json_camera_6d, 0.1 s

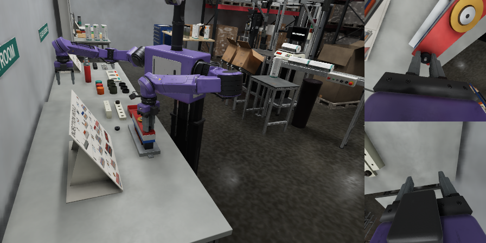R -689 -234 1397, -8 90 44, -93 10 -37, 66. L -155 27 1078, -7 90 44, 62 -31 72, 25. Base. Camera 635, 8 -90 -44
{"right": {"position": [-0.689, -0.234, 1.397], "rotation": [0.371, 0.434, -0.821, -0.925, 0.096, -0.367], "gripper": 0.066}, "left": {"position": [-0.155, 0.027, 1.078], "rotation": [-0.783, -0.325, 0.531, 0.618, -0.305, 0.725], "gripper": 0.025}, "base": [0.000, 0.000, 0.000]}

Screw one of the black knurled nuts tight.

{"right": {"position": [-0.689, -0.233, 1.396], "rotation": [0.371, 0.434, -0.821, -0.925, 0.096, -0.367], "gripper": 0.066}, "left": {"position": [-0.156, 0.028, 1.077], "rotation": [-0.902, -0.249, 0.354, 0.426, -0.371, 0.825], "gripper": 0.037}, "base": [0.000, 0.000, 0.000]}
